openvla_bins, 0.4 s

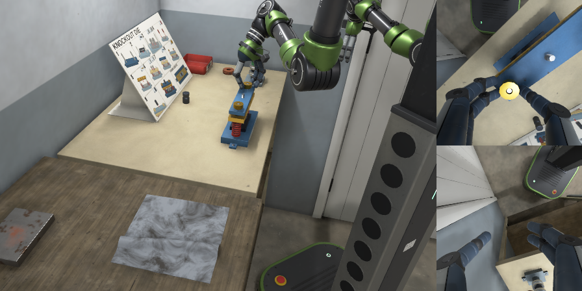R 513 -359 1468, -4 83 56, -50 47 -73, 60, tips 0 -39 145, 12 38 146, -12 38 146. L 101 -214 1274, -4 83 55, -86 25 -44, 30, tips 0 23 146, 12 -28 148, -12 -21 147. Base. Camera 671, 4 -83 -56

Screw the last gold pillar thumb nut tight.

128 128 128 128 128 128 121 128 128 128 128 128 128 128 128 128 128 128 128 128 128 128 15 128 119 122 128 143 125 128 133 124 128 128 128
